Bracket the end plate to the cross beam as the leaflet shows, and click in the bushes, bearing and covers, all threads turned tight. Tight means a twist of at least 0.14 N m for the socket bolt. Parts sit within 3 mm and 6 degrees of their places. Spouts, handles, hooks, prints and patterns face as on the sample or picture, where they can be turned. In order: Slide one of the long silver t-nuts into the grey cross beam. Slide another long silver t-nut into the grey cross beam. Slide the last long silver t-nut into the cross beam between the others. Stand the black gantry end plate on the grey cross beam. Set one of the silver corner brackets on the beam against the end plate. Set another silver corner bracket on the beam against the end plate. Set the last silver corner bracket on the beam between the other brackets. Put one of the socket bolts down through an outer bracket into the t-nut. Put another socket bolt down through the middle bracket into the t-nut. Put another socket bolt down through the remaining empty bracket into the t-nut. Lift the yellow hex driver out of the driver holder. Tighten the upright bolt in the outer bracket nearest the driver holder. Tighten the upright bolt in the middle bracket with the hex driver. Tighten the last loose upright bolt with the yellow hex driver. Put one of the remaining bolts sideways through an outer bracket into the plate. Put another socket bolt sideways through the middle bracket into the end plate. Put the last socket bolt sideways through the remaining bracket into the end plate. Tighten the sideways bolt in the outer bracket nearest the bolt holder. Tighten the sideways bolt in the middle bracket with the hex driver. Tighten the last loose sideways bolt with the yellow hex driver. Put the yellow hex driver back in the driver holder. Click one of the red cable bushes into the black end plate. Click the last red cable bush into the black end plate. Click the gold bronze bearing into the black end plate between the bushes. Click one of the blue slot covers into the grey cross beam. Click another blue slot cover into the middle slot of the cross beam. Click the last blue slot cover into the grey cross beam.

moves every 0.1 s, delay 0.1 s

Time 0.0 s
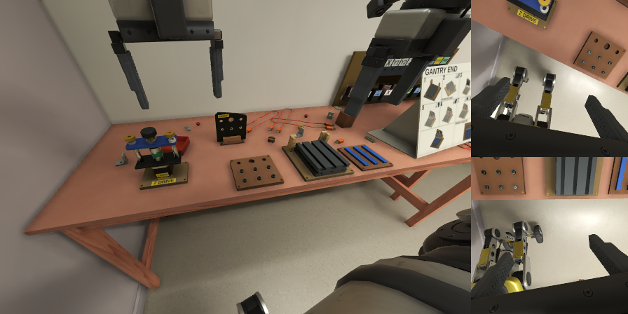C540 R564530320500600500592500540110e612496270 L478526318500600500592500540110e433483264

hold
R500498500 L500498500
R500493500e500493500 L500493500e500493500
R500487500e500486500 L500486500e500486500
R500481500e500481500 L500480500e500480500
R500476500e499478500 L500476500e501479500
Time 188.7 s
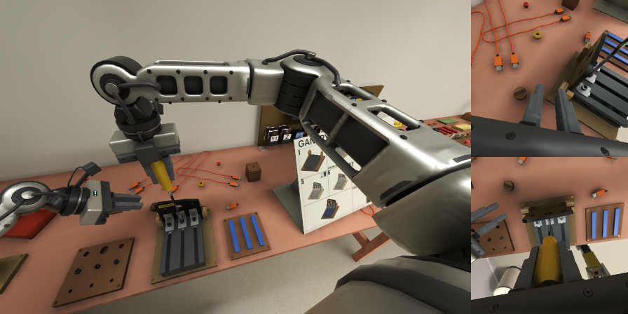C540 R457572315500600498598500520025e529522325 L428605321559570541557501418018e383566227

R500501501502559500500
R500501501502559500500
R500501501502559500500
R499501502502559500500
R499501501502558501500
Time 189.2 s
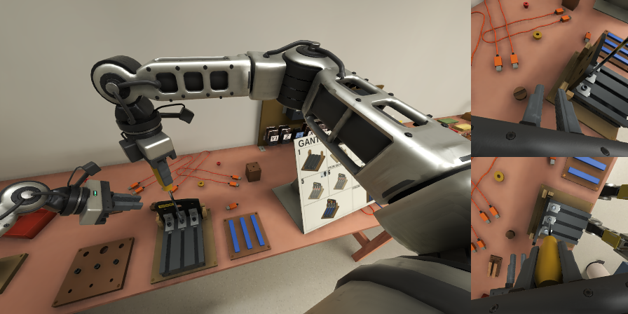C540 R458572315500600498564498423025e529518324 L428605321559570541557501418018e383566227

R499501501502558501500e502489498
R499501501502559500500
R499501501502559500500
R499501501502558500500
R499501502502558500500
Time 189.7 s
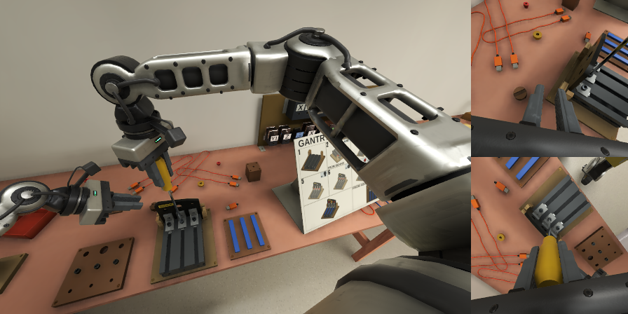C540 R458572315500600498462498408025e529514323 L428605321559570541557501418018e383566227

R499501502502559500500
R499501502503559500500
R499501501503559500500
R499501502503558500500
R499501502502558500500e498485494
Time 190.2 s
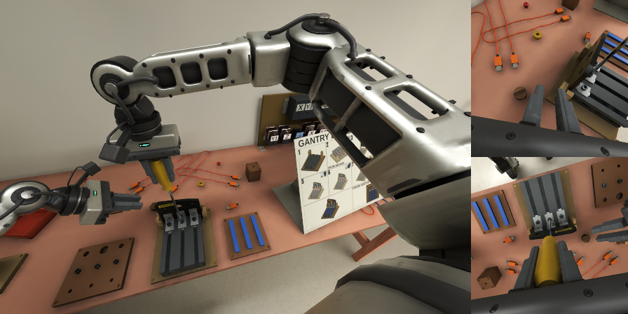C540 R458572315500600498401500490025e529510322 L428605321559570541557501418018e383566227

R499501503502559500500
R499501502503555500500
R499499502503535500500
R499497502
R499495503502502500500
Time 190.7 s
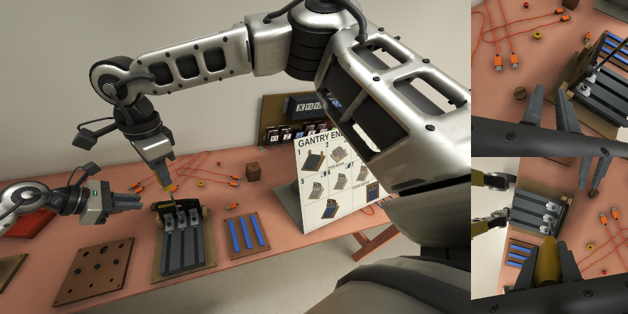C540 R457572314500600498433501574025e528505320 L428605321559570541557501418018e383566227

R499493502502496500500
R500495501503475501500
R500498499502453501500
R501500499500442500500
R501501500500440500500
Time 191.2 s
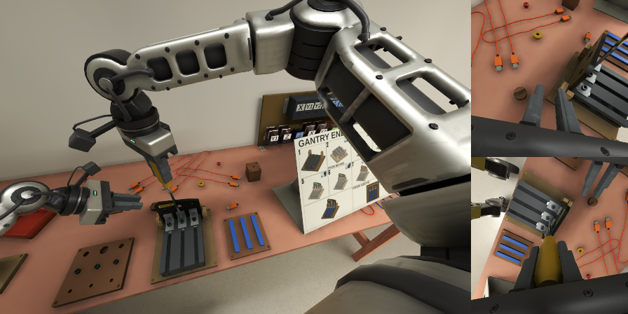C540 R457570315500600501413499549025e529505320 L428605321559570541557501418018e383566227

R500500500500441500500
R500500499500441500500
R500500499500440500500
R501500500500440500500
R501500500500441500500
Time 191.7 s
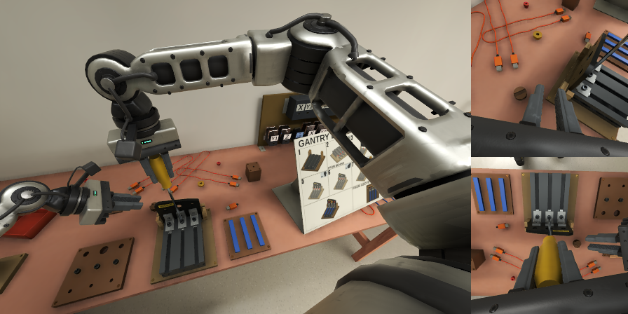C540 R457570315500600500417500444025e529511322 L428605321559570541557501418018e383566227

R501500500500441500500
R500500499500440501500e501506502
R500500500500440501500
R500500500500440500500
R500500500500440500500
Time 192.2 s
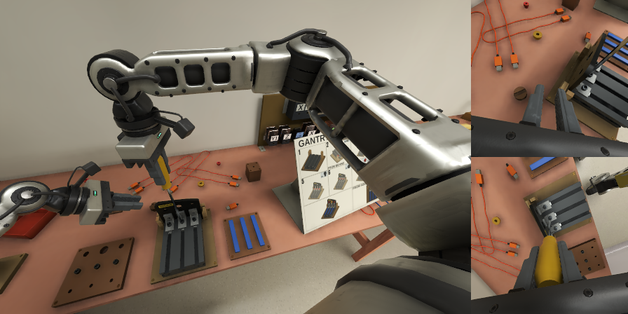C540 R458570314499600500512500401025e530515324 L428605321559570541557501418018e383566227

R499500500500440500500
R500500500500441500500
R500500500500441500500
R500500499500440500500
R499500499500440500500e499502500
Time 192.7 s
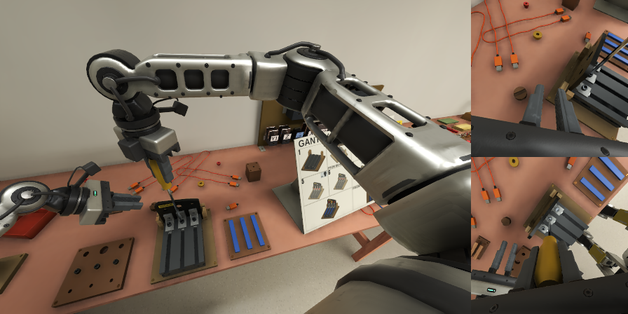C540 R458570315500600499594500466025e529520325 L428605321559570541557501418018e383566227

R500500499501440500500
R500500499500440500500
R500500499500440500500
R499500500500440500500
R500500499500444500500
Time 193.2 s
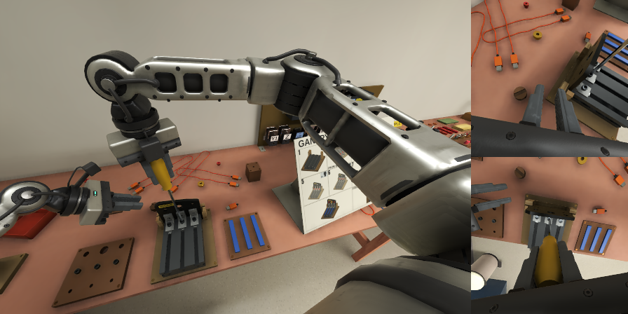C540 R458570314500600500573500568025e529522325 L428605321559570541557501418018e383566227

R500502499500465500500
R500503500500487500500
R500505500
R500506500
hold
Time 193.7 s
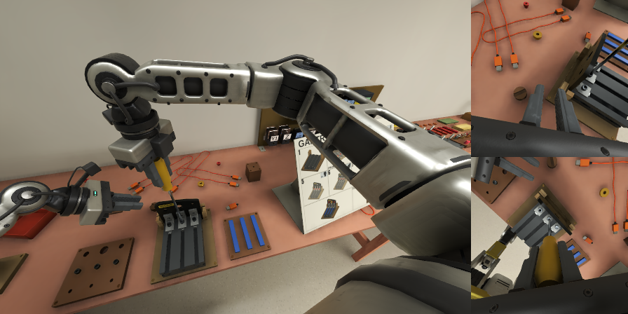C540 R457571314500600500527500596025e528524325 L428605321559570541557501418018e383566227

hold
R500502500
R500498500
R499497500
R498498500
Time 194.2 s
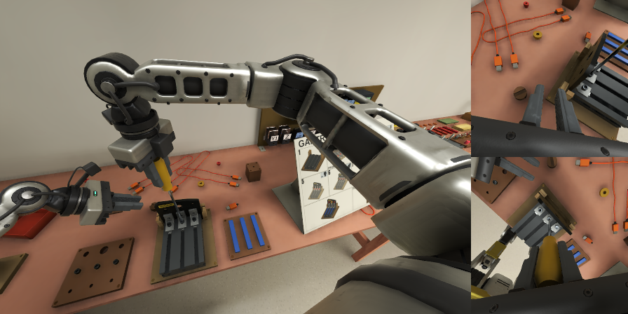C540 R458570314500600500528500596025e528523325 L428605321559570541557501418018e383566227

R499501499
R500503500
R500505500
R500505500
R500503500
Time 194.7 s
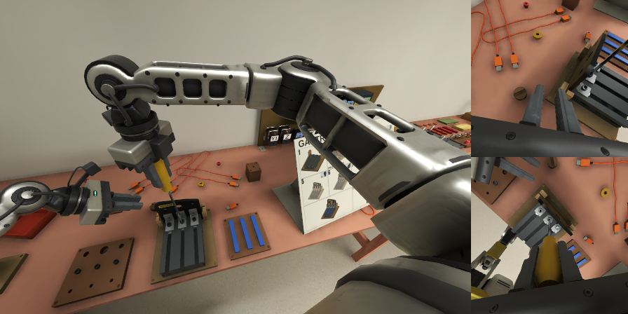C540 R457572314500600500528500596025e528524325 L428605321559570541557501418018e383566227

hold
hold
R500501502500524500500
R500501503500548500500
R500501504500559500500
R500501504501559500500e503494500
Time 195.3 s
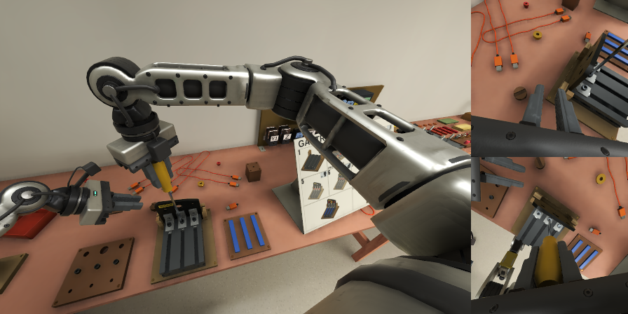C540 R457572314500600500558500581025e528524325 L428605321559570541557501418018e383566227

R500501503501559500500e501491499
R499501502501560500500
R499501501502560500500
R500501501502559500500
R500501501502559500500
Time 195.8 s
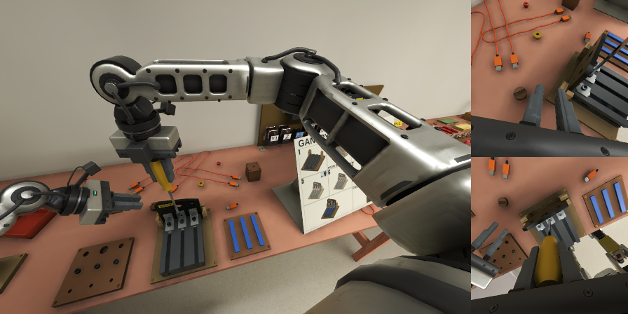C540 R457572315501600498599499485025e528521325 L428605321559570541557501418018e383566227

R500501501502559501500
R499501501502559500500
R499501501502560500500
R499501501502560501500
R499501501502559501500
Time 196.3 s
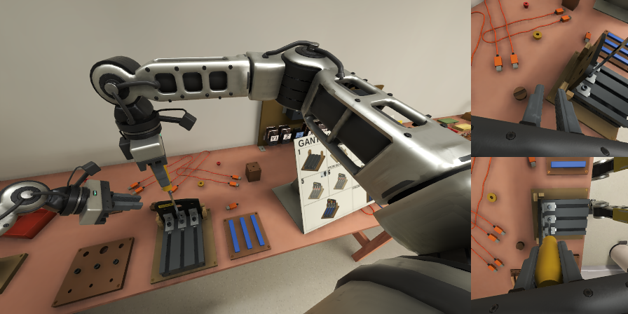C540 R457572315501600498532498405025e529518324 L428605321559570541557501418018e383566227

R499501501502559501500
R498501501502559500500e501490498
R498501501502560500500
R498501501502560501500
R499501502502559501500
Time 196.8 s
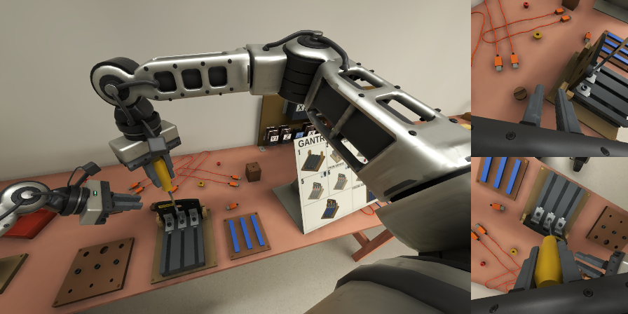C540 R457572315501600498431499428025e529515323 L428605321559570541557501418018e383566227

R498501502502559501500
R498501502503559500500
R498501502503559500500
R499501502503560500500e499487495
R499501503502556500500
